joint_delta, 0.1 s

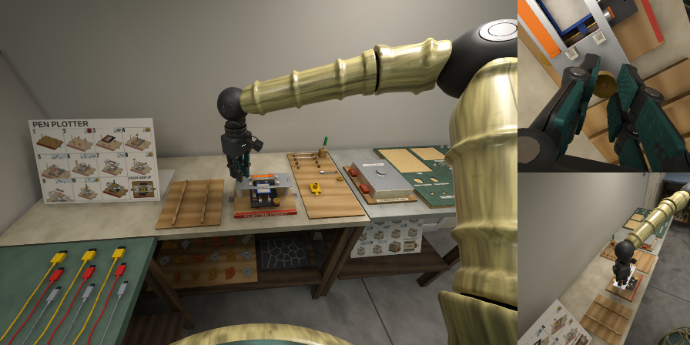R joints 122 24 66 107 -64 -74 -151, 656 35 131, 0 -1 -100, -70 71 0, 20. Torso joints 530. Base. Head -3 39. Camera 136 -4 550, 78 -4 -63, -5 -100 0

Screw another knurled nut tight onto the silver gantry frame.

R493496503498496505486481 B500500500
